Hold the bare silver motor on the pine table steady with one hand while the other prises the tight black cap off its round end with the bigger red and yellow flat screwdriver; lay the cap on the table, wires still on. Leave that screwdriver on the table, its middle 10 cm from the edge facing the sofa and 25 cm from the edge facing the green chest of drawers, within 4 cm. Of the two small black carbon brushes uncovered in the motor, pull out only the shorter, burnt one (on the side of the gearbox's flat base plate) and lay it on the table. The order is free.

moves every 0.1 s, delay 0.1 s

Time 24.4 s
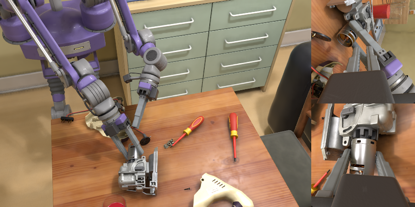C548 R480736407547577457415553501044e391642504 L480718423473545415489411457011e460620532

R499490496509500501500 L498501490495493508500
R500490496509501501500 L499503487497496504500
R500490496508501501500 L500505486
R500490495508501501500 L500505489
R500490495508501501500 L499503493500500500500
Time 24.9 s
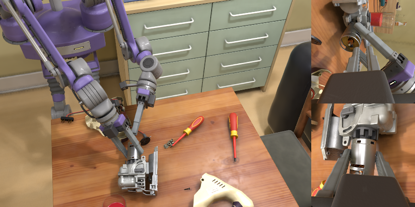C548 R480731405548583471415552510044e390645501 L479720417477536410501407462011e461624528

R499491495508500501500
R499492496507500501500 L500500499
R500493497505501502500 L501500500
R500495499503501502500
R499497499
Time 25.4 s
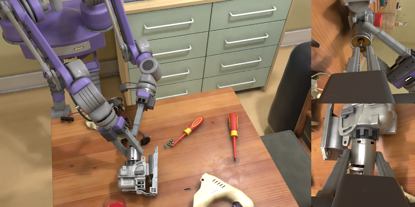C548 R481727403547586482415550517044e391653497 L479720415477536410501407462011e461625527

R498498500501500501500
hold
hold
L500501499
L499502496500500499500
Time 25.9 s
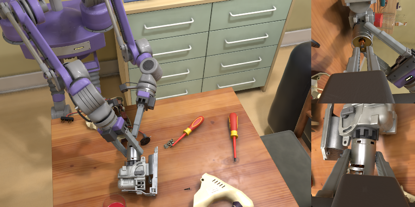C548 R480727403547586483415550517044e391654497 L479720415477536410501407462011e461625527

R499498500 L499502494500499498500
L500502494
L500502494500500499500
L500502495
L500502496
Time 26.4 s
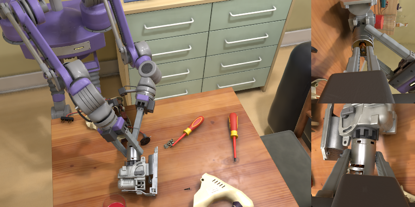C548 R480727403547586483415550517044e391654497 L479722412478537410499407462011e460627525

L500501497
hold
hold
L500500500500500500497
hold
hold
